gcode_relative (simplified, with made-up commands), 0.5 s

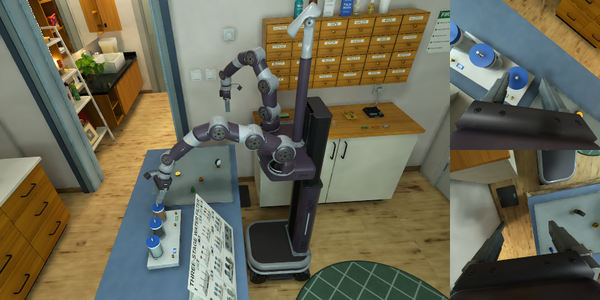R 301 -422 296, 0 0 -100, 0 100 0, 94. L 680 256 176, 42 22 -88, 47 -89 0, 63. Base. Camera 307 1186 1111, 2 -81 -59, -100 2 -6

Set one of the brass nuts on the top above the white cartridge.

T1 G91 G1 X0.3 Y-0.3 Z-0.2
T2 G91 G1 X-11.3 Y-111.3 Z-25.9 A0.8 B-1.6 C-9.5 S46.7
